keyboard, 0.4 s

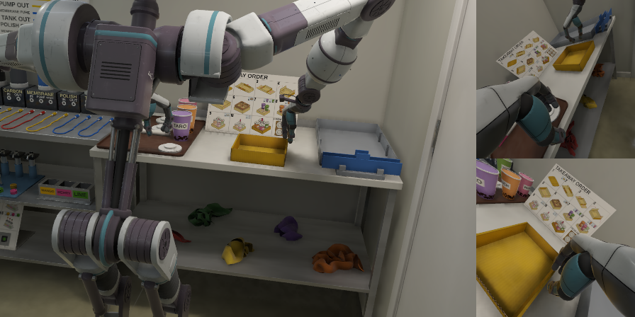R 239 558 1755, 0 100 0, -16 0 99, 27, tips 21 34 153, 29 81 154, 6 82 155. L -268 526 1644, 1 100 2, -70 2 -71, 51, tips 21 -22 153, 30 -94 155, 6 -94 154. Base. Camera 1452, 2 35 93, 100 -6 0

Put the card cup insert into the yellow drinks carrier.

R> r29 s4 z8 thumb 0 -6 0 index 0 6 0 middle 0 5 0 L> a17 f53 s11 x21 thumb 1 -20 -3 index 0 14 -2 middle 0 7 -1
